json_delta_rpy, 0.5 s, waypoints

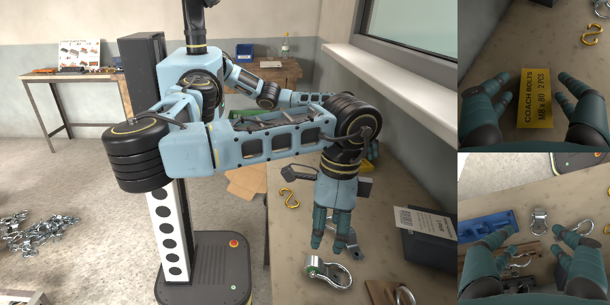R 335 -476 952, 0 0 -100, 28 96 0, 55, tips 18 -36 131, 19 36 131, -19 37 131, -19 -36 131. L 609 -14 836, 11 -73 -67, -99 -15 0, 73, tips 19 45 131, 19 -45 131, -19 -45 131, -19 45 131. Base. Camera 175 -843 1327, -4 87 -49, 100 3 -4

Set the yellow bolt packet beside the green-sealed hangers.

{"right": {"position": {"x": 0.0, "y": 0.1, "z": 0.0}, "thumb": {"thumb_x": 0.0, "thumb_y": -0.4, "thumb_z": -0.1}, "index": {"index_x": 0.0, "index_y": 0.6, "index_z": -0.2}, "middle": {"middle_x": 0.0, "middle_y": -0.9, "middle_z": 0.0}, "ring": {"ring_x": 0.0, "ring_y": 0.4, "ring_z": 0.0}}, "left": {"position": {"x": 0.8, "y": 0.1, "z": -4.8}, "rotation": {"roll": 0.0, "pitch": 0.0, "yaw": 0.1}, "grip": 0.45, "thumb": {"thumb_x": 0.0, "thumb_y": -12.4, "thumb_z": 0.0}, "index": {"index_x": 0.0, "index_y": 12.0, "index_z": 0.0}, "middle": {"middle_x": 0.0, "middle_y": 12.0, "middle_z": 0.0}, "ring": {"ring_x": 0.0, "ring_y": -12.0, "ring_z": 0.0}}}
